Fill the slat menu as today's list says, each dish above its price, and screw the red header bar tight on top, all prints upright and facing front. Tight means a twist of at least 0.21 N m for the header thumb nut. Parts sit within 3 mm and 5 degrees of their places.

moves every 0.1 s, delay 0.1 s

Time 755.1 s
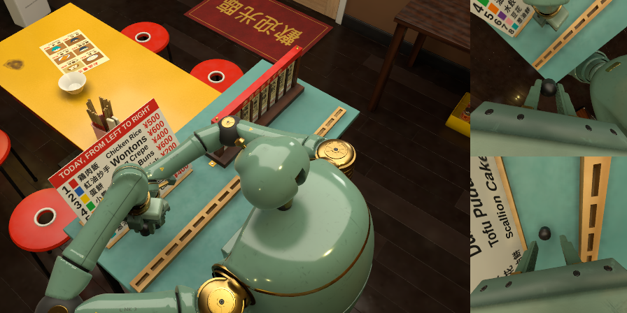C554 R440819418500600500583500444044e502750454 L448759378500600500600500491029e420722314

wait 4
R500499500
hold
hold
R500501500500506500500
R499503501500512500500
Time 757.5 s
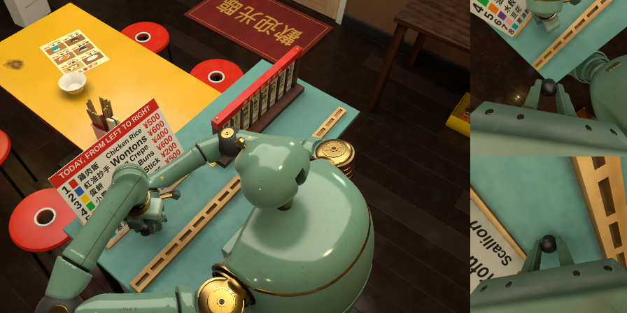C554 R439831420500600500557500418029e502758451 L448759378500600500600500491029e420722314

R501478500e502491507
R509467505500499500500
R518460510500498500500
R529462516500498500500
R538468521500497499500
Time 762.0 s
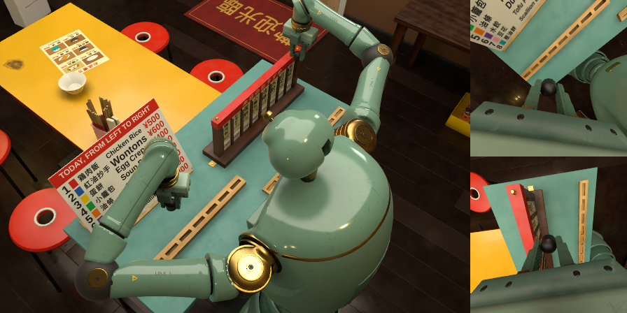C554 R562764558500600500583500444029e619729517 L467759401500600500600500491029e440722339

B499451501
B500454500
B500459500
B500465501
B500472501
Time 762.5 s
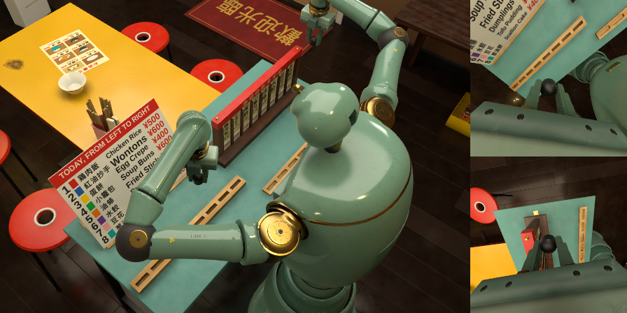C554 R578765578500600500583500444029e633729535 L482759421500600500600500492029e455722357

B500481500
B500490500
hold
hold
hold
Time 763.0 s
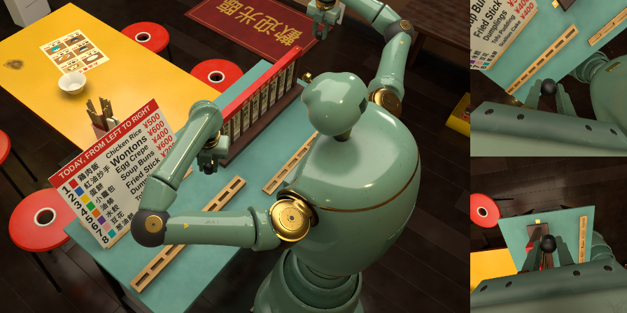C554 R582764583500600500583500444029e636729540 L487759426500600500600500492029e458722361

hold
hold
hold
R498499500500499500500 L501499501500499500500
R491498502500496500500 L503494512500495500500
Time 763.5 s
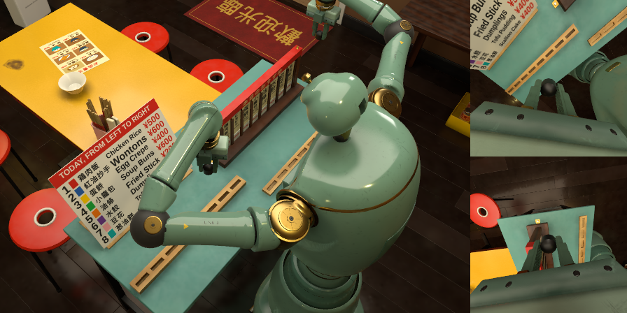C554 R582764583500600500583500444029e636728540 L487759426500600500600500492029e458721362

R481498505500492500500 L506491525500491500500
R471506508500488500500 L508493535500487500500
R467514509500486500500 L509496539501484500500
R473516507501487501500 L508499535501482500500
R483515504501489501500 L507501530501482500500
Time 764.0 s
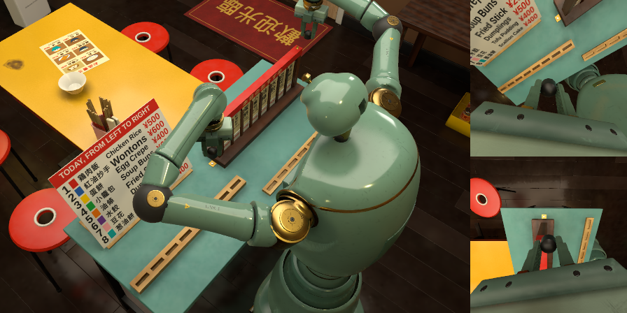C554 R568768587501600499592499462029e623727543 L490756442500600499599500515029e460715380

R493509501 L506501525502482501500
R498502500500498500500 L505501521501482501500
L504501517501482500500
L503502515501482500500
L502502514501482500500
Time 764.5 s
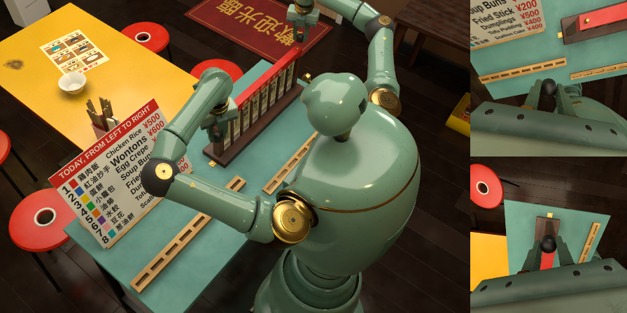C554 R565771587500600500595500469029e621727544 L493757455500600500587500548029e463711390

L502502513501482500500
L503502512501482500500
L502502512500482500500
L502502511500482500500
L502503511501482500500
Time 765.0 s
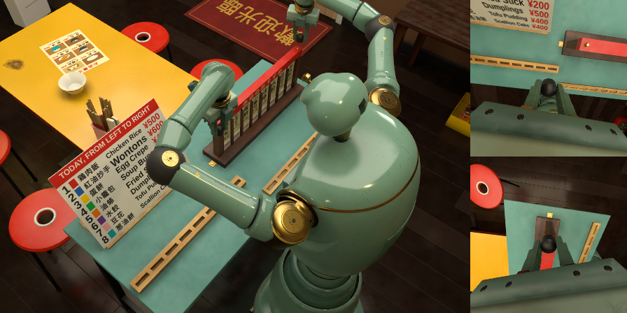C554 R565771587500600500595500469029e621727544 L493759462500600500565500576029e466708396

L502502511501483500500
L502502511500483500500
L502503511500482500500
L502504512501482500500
L501504512501482500500
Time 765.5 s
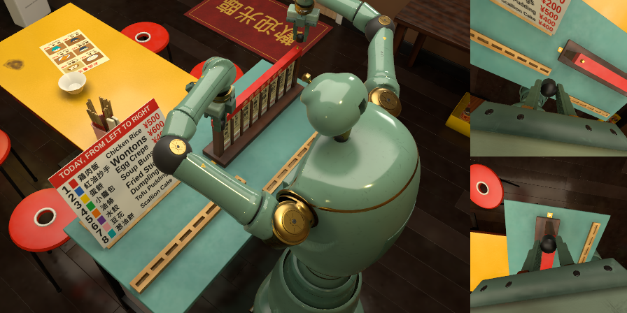C554 R565771587500600500595500469029e621727544 L494761469500600500536500593029e470705401

L502504513501482500500
L502504514500482500500
R501500500 L502505515500482500500
L502507518501483500500
L503508520501483500500
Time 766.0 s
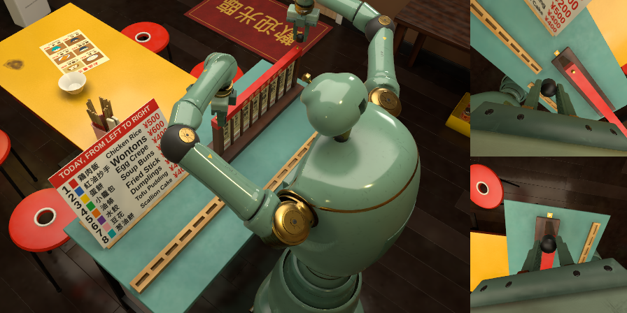C554 R565771587500600500595500469029e621727544 L495764477500600500501500600029e474704409

L503510523500482500500
L503512526501482500500
L502515525501484501500e515505522
L502515520501488501500
L501509511501494500500
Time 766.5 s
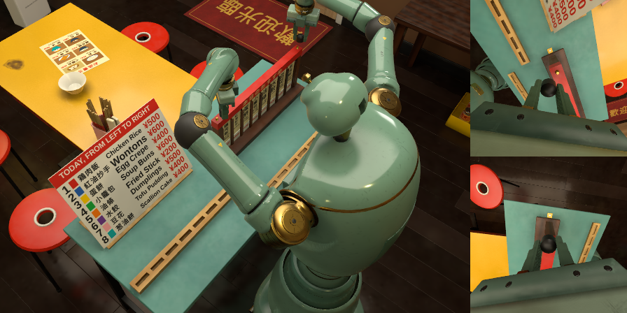C554 R565771587500600500595500469029e621727544 L496771490500600500469500595029e482707421

hold
hold
L501499499500500500500
hold
hold
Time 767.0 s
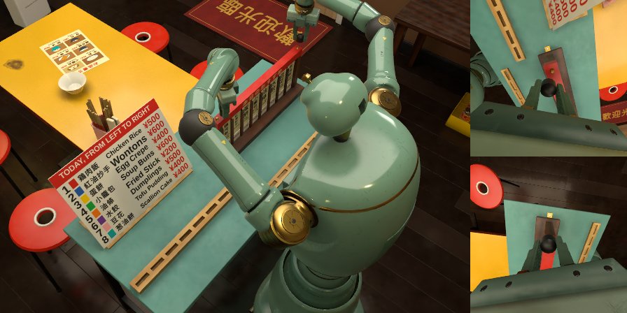C554 R565771587500600500595500469029e621727544 L496773492500600500466500594029e482708421

hold
R501499500
hold
hold
hold
R496501489 L488501496
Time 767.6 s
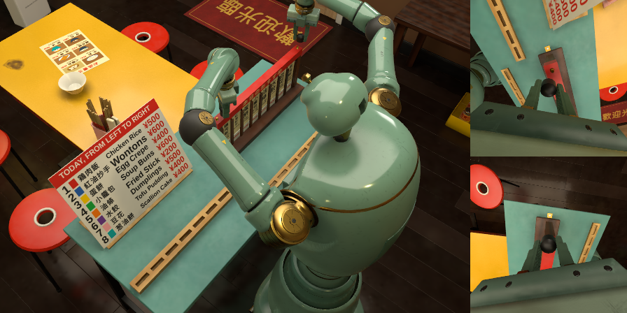C554 R565771588500600500595500469029e621727544 L496773492500600500466500594029e482708421

R492502480 L478503494
R494503485 L484504495
R498504495 L495505497
R501506500 L500505500
R501506500 L501505500
